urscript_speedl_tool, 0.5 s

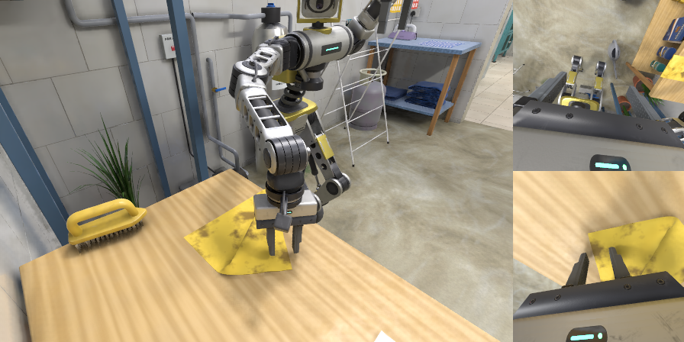R 44 435 384, 1 100 -7, -99 0 -11, 38. L 378 87 859, 0 100 0, -75 0 -66, 110. Camera 459, -2 54 84, 100 3 0

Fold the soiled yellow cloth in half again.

speedl(in_tool([-0.002, 0.023, 0.020, 0.00, 0.00, 0.00]), a=5) # right
rq_move(195) # right
speedl(in_tool([0.000, 0.000, 0.000, 0.00, 0.00, 0.00]), a=5) # left
rq_move(0) # left
